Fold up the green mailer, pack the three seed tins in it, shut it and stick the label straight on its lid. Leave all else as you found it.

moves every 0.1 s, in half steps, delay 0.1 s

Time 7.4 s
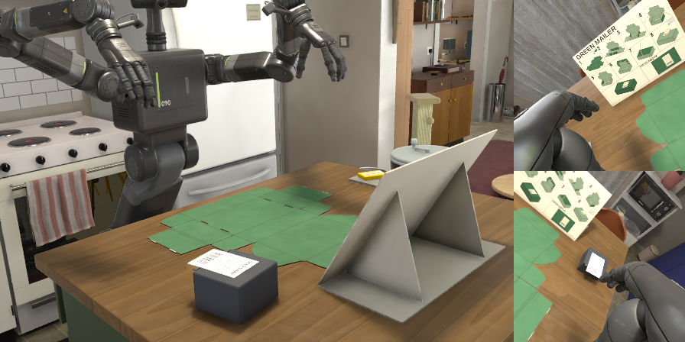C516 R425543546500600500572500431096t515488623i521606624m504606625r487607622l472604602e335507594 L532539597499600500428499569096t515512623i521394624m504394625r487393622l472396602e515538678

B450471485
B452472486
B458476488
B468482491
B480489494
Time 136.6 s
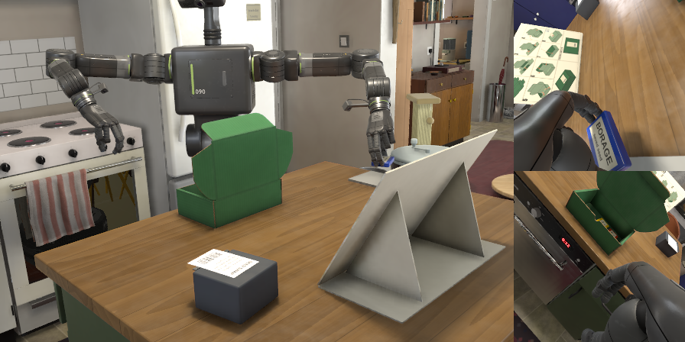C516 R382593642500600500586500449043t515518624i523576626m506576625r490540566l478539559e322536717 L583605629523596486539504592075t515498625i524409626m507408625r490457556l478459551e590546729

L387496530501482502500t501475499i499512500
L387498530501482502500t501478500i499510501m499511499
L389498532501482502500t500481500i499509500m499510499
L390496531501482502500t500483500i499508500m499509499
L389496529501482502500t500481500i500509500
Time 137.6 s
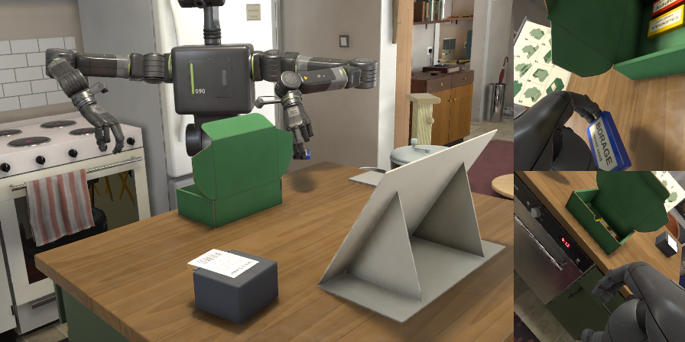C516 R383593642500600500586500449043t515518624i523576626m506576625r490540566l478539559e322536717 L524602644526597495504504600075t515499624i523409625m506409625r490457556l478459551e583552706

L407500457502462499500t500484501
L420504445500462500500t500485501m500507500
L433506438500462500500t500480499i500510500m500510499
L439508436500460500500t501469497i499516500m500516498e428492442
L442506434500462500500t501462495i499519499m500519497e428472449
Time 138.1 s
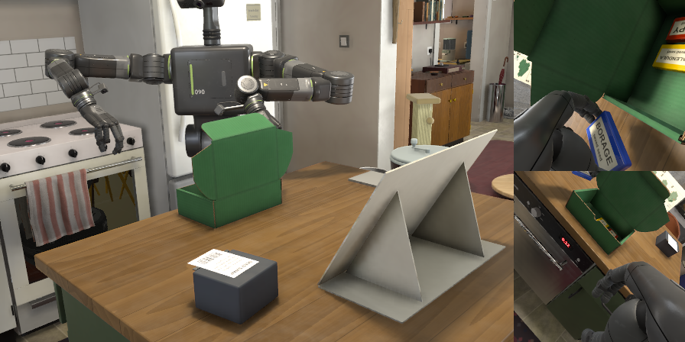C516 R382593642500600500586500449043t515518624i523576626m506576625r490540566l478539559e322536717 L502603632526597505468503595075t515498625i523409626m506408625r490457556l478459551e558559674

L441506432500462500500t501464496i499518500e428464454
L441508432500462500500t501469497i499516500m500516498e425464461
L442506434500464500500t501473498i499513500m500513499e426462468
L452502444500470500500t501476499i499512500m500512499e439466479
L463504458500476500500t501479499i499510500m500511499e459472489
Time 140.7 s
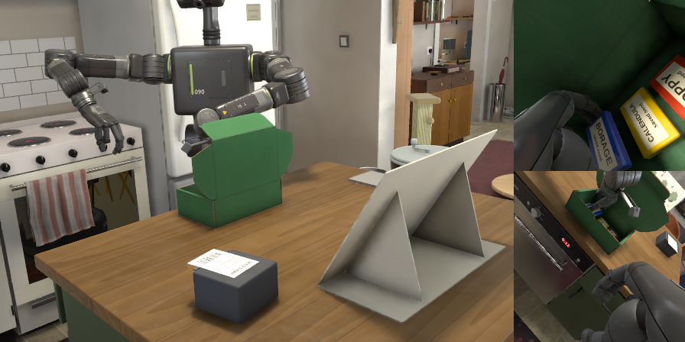C516 R382593642500600500586500449043t515518624i523576626m506576625r490540566l478539559e322536717 L485621610521596515431504573076t515499624i524409626m507408625r490457556l478459551e520555658

L498524497t500493500i500504500m500504500
L496512495t500500499i501500500m500501500
Lt500501500i500499500m500499500
Lt500501500i500498500m500498500
Lt500502501i500497500m500497500
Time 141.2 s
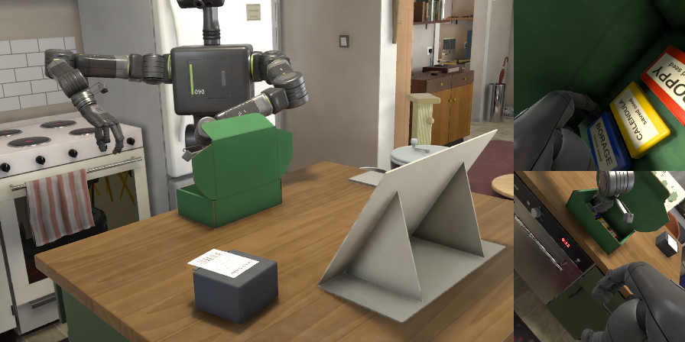C516 R382593642500600500586500449043t515518624i523576626m506576625r490540566l478539559e322536717 L485626610521597515431504573078t515501624i524408626m507408625r490457556l478459551e519558658

Lt500502500i500497500m500497500
Lt500505500i500495500m500494500r500500503l500501502
L498504497i500495500r500501504l501502505
Lt500503500r500502507l500501504
hold
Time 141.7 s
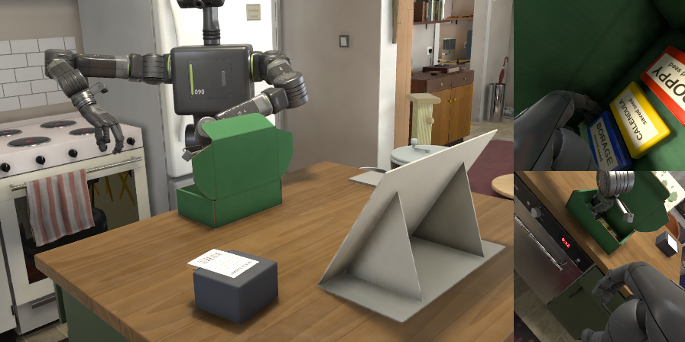C516 R382593642500600500586500449043t515518624i523576626m506576625r490540566l478539559e322536717 L485626610521597515431504573089t515506624i524402626m507402625r490458558l478460553e519558658

Lr500500503l500500502
Lr500500502
Lr500500502
Ll500500502
Lr500500502
L498484497
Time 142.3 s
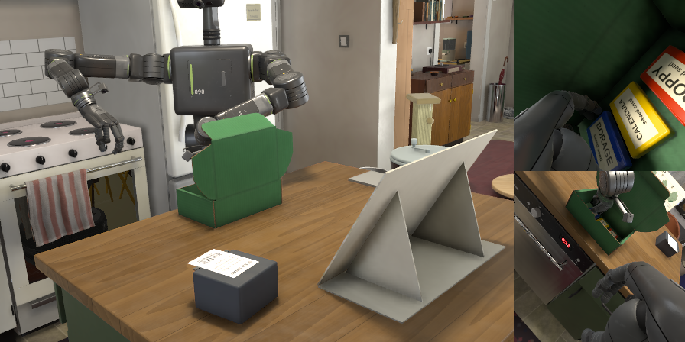C516 R382593642500600500586500449043t515518624i523576626m506576625r490540566l478539559e322536717 L485626610521597515431504573091t515507624i524400626m507401625r490459565l478460558e519558658

L498450497l501500501e530460500
L498420497e536444501
L498402497e534436502
L500412503501508502500l500501501e545446506
L501438512502522503500
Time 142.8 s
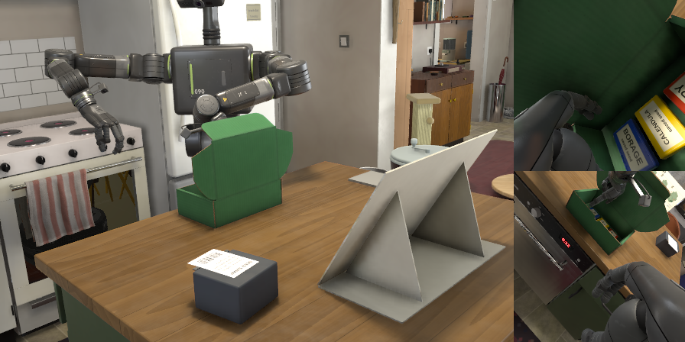C516 R382593642500600500586500449043t515518624i523576626m506576625r490540566l478539559e322536717 L485608610521597515432504573091t515507624i524400626m507401625r490459566l479460559e522549657

L505470519502532506500
L504486522502538506500
L504496522502538506500
L503496520502538506500
L505498519502538506500
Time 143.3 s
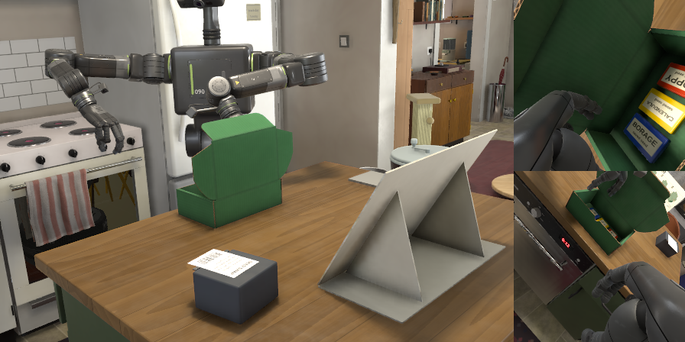C516 R383593642500600500586500449043t515518624i523576626m506576625r490540566l478539559e322536717 L486601616520598509458500591091t515507624i524400626m507401625r490459566l478461560e535543661

L505498519502538506500e577488535
L506498521503538508500e577486539
L506498521502538509500
L505498519500536507500
L505496519502538506500
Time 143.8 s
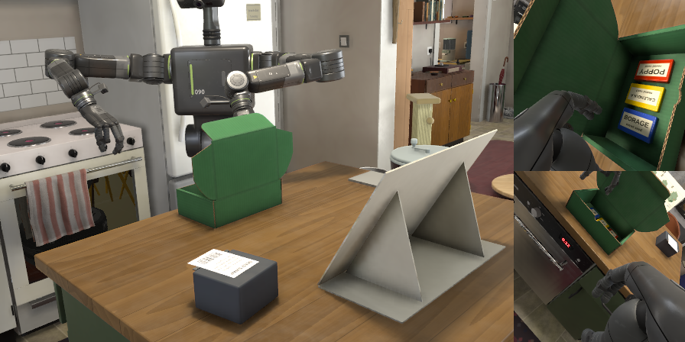C516 R382593642500600500586500449043t515518624i523576626m506576625r490540566l478539559e322536717 L488599622516599504492497600091t515507624i524400626m507401625r490459566l478461560e549541667

L503498518502538506500
L505498519502538506500
L505498519503538508500
L505498519503538508500
L505498519500538507500e558498556
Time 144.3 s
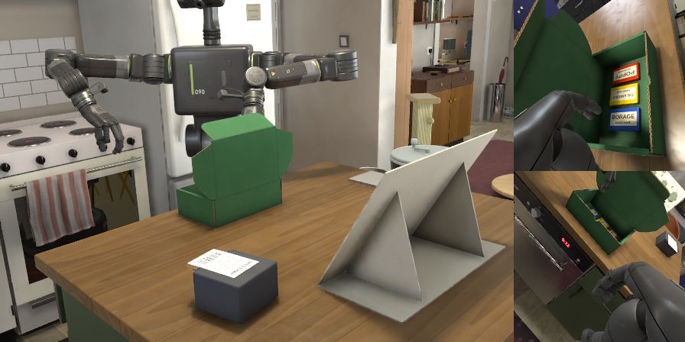C516 R382593642500600500586500449043t515518624i523576626m506576625r490540566l478539559e322536717 L490598628511599501528496596091t515507624i524400626m507401625r490459566l478461560e562542676

L506498521500538507500e554496557
L506498521503536508500
L507500520503536508500
L506498518502538506500
L506498521502538506500
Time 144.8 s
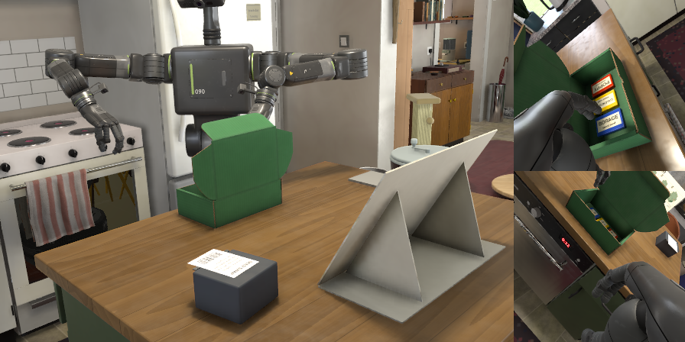C516 R382593642500600500586500449043t515518624i523576626m506576625r490540566l478539559e322536717 L492597634504600499560498580091t515507624i524400626m507401625r490459566l478461560e571542686

L503498518502532506500
L502498513501526504500
L500500507501518504500
L500502503501508502500
hold
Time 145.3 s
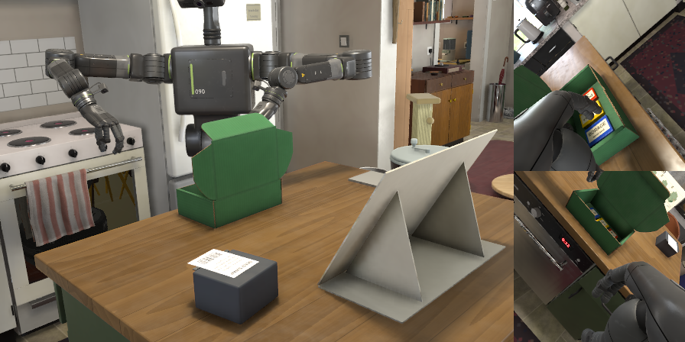C516 R382593642500600500586500449043t515518624i523576626m506576625r490540566l478539559e322536717 L493596639499600499577501563091t515507624i524400626m507401625r490459566l478461560e576543692

L498502497
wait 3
L499502498
hold
hold
L496504498
hold
hold
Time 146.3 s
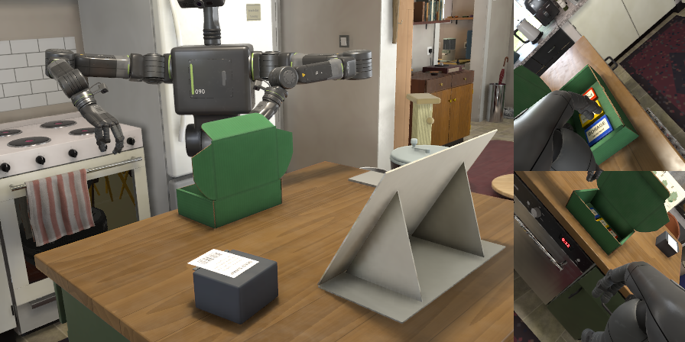C516 R382593642500600500586500449043t515518624i523576626m506576625r490540566l478539559e322536717 L493595639500600499577501563091t515507624i524400626m507401625r490459566l478461560e576543692

B501496505
B502490515
B504482526
B506475536
B509468546
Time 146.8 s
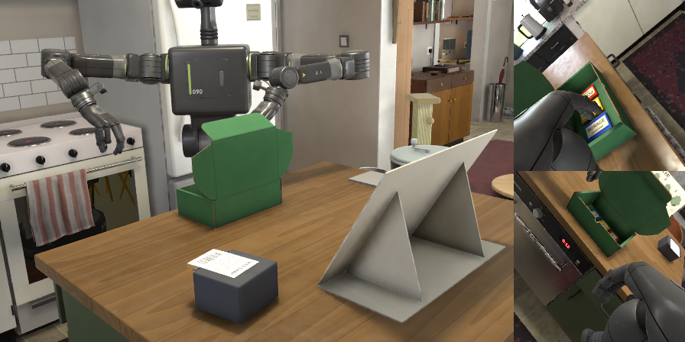C516 R384593638500600500589500454043t515518624i523576626m506576625r490540566l478539559e320536711 L494596641500600499574501568091t515507624i524400626m507401625r490459566l478461560e574543696

B511462555
B514457561
B514453568
B514451573
B514449577
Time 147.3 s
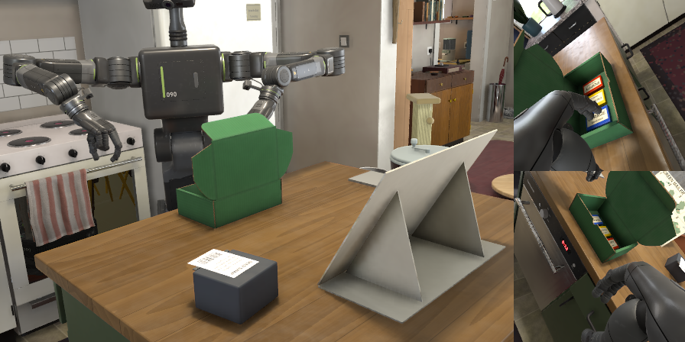C516 R386593618500600500597500475043t515518624i523576626m506576625r490540566l478539559e308536679 L493596646500600499557501582091t515507624i524400626m507401625r490459566l478461560e562543721

B515448579
B515448579
B516448578
B516448576
B515451573
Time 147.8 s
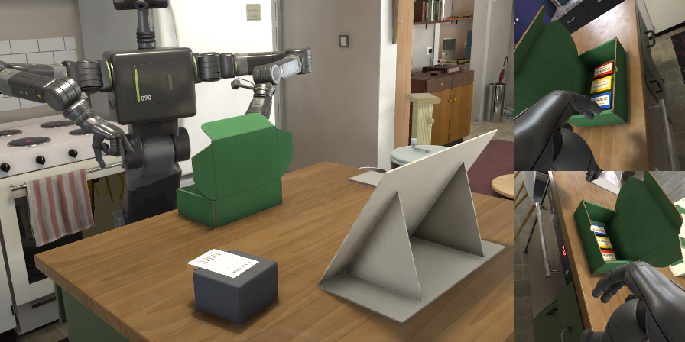C516 R398593597500600500600500505043t515518624i523576626m506576625r490540566l478539559e306535632 L492595655500600499530501595091t515507624i524400626m507401625r490459566l478461560e536543747

B513455568
L502502503 B511459561
B509464552
B508470545
B506477535
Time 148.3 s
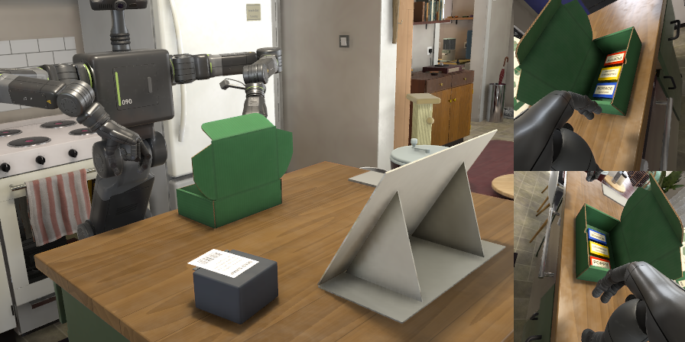C516 R411593582500600500596500528043t515518624i523576626m506576625r490540566l478539559e314535594 L489596661500600500507500600091t515507624i524400626m507401625r490459566l478461560e509543761

B504483525
B502490514
hold
hold
hold
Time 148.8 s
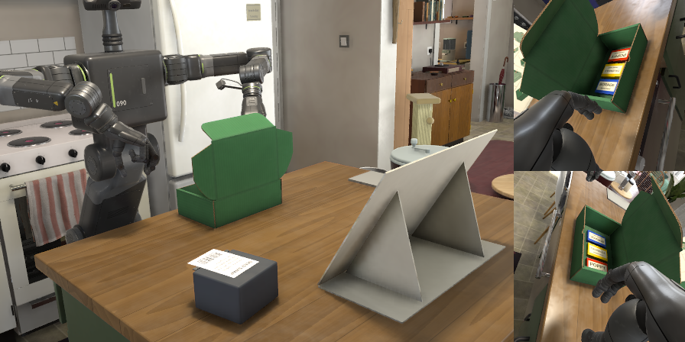C516 R416593579500600500594500534043t515518624i523576626m506576625r490540566l478539559e319535581 L488596662500600500500500600091t515507624i524400626m507401625r490459566l478461560e499543765

hold
hold
R504500495494494495500t500499500i500501500 L504500492495510494500t500497500i500501500m499501500
R510498493487488490500m500501500 L512496486492518486500t500491500i500507500m499507500
R514498492483482485500 L519496483488524481500t500487500i500511500m500512500
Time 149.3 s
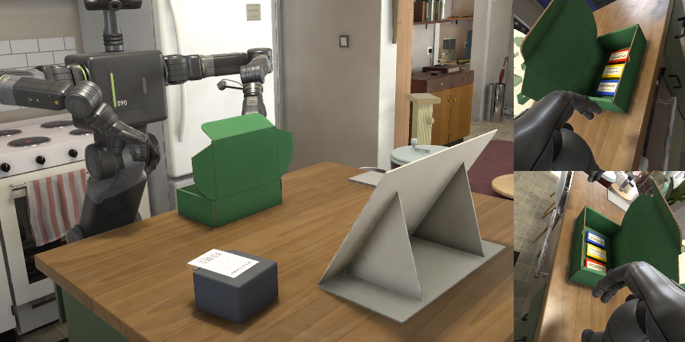C516 R417593578502600497593499537043t515518624i523576626m506576625r490540566l478539559e319536582 L490595661503600497505502600089t515505624i524401626m506401625r490459566l478461560e500544764

R517498489482480483500 L521496481485528481500t500488500i500511500m500512500
R516496488481480485500 L520496480485530481500t500487500i500510500m500512500
R516496488479480483500 L520494480486530478500t500488500i500511500m500512500
R516498488481480482500 L523494480486530478500t500495500i500510500m500505500
R516498488481480482500 L521496481487528480500t500497500i500504500m500505500
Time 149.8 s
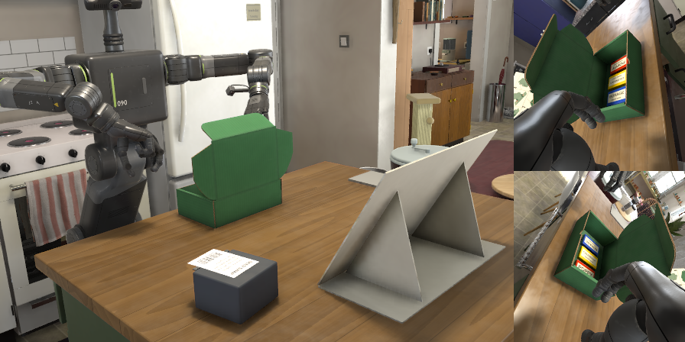C516 R422592574519596482584493554044t515517624i524576626m507577625r490540566l478539559e319538582 L496593655519596482532511594052t515486624i524419626m506420625r490459566l478461560e500545763

R516498488479480483500 L521498481485528481500t500499500i500501500
R516498488479480483500 L521496481484530479500t501486498i499506499m500509498r500500498l500499498
R516498488479480483500 L521496481486530478500t500498500i500502500m500501500r500501500l501500500
R516498488481480482500 L519496483486530478500t500490499i500507499m500505499r500500499l501500499
R515500486481478482500e500504500 L522496483486530478500t499506501i501498500m500497501r500500501l500500501
